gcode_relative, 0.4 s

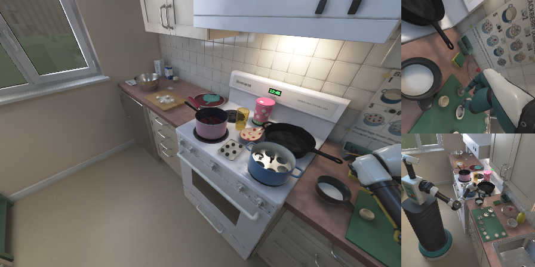R 414 -617 1074, -23 -28 -93, 75 -66 1, 10, tips 15 29 125, 15 64 126, 7 44 74, -10 40 66, -22 39 59. Base. Head 2 38. Camera 78 -3 1564, 79 3 -62, 3 -100 0

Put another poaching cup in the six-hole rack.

G91 G1 X-49.4 Y-79.3 Z-0.3 A-3.8 B3.9 C-7.3 S10.4
